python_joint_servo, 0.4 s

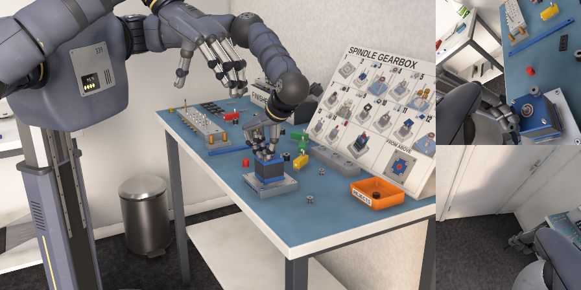R joints 100 43 -67 103 -109 97 -126, 560 -183 383, 0 0 -100, 100 0 0, 96, tips 15 -12 123, 21 106 124, 4 106 125, -13 107 122, -28 104 102. L joints 92 20 -109 71 115 -107 -154, 504 160 108, -1 -1 -100, 92 -39 0, 7, tips 15 -35 125, 24 -57 126, 7 -57 125, -10 -43 56, -22 -41 51. Torso joints 745. Base. Camera 939 -806 575, -47 80 -38, 87 49 -5
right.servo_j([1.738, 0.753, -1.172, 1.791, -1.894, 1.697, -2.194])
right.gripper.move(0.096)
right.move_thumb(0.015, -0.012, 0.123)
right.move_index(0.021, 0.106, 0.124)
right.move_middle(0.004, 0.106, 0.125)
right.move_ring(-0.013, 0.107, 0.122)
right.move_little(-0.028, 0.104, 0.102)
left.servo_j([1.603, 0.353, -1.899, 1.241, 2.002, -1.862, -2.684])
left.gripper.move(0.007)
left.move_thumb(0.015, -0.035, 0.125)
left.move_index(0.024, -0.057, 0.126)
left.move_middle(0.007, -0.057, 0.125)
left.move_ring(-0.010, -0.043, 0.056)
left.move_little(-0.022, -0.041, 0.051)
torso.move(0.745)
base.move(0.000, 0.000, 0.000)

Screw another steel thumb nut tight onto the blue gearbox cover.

right.servo_j([1.738, 0.753, -1.173, 1.793, -1.895, 1.698, -2.192])
left.servo_j([1.610, 0.351, -1.910, 1.260, 1.981, -1.860, -2.703])
left.gripper.move(0.000)
left.move_thumb(0.016, -0.048, 0.121)
left.move_index(0.023, -0.050, 0.123)
left.move_middle(0.007, -0.053, 0.124)
left.move_ring(-0.010, -0.042, 0.056)
left.move_little(-0.021, -0.041, 0.051)
